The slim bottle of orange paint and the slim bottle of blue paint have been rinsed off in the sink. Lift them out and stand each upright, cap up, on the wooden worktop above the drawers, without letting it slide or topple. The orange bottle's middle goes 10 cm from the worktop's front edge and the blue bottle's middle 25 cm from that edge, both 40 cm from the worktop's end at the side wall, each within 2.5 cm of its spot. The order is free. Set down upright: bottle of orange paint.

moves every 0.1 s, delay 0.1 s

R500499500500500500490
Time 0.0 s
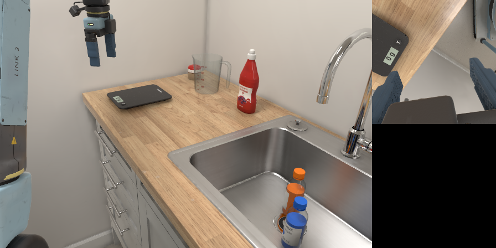C528 R438568484500600500475500403094e434486375

R504501496
R512503490
R523506482500499500500
R533510474500498499500
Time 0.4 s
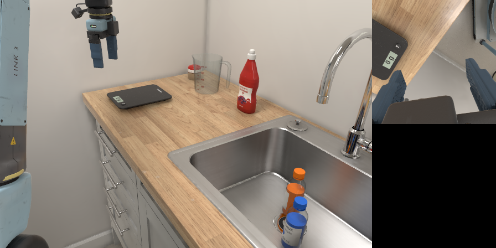C528 R441569481500600500475500403084e434486373

R540512469500496498500
R543512467499494498500
R544513466499493497500
R543513466499492497500
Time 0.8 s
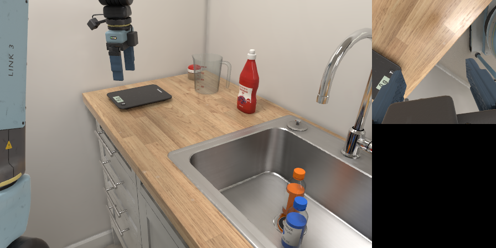C528 R458575468502600500482500402084e438482365

R542513466500490497500
R543514467500490496500
R544513466500490496500
R543513467499490496500
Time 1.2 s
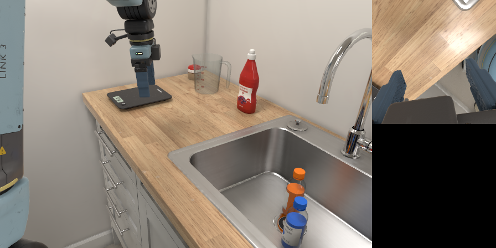C528 R477581453507600500496501400084e442479356

R544512466500490496500
R543513467500491496500
R544513467500491496500
R543513468500490496500
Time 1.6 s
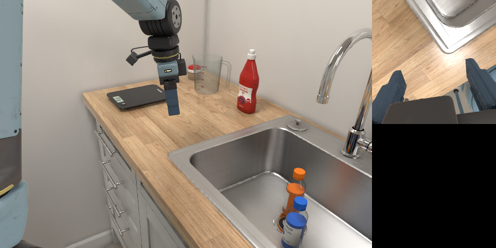C528 R495587438512599502511500401084e444477349

R543513467501490496500
R543513467501490496500
R543513466500490496500e506500495
R543513467501490496500
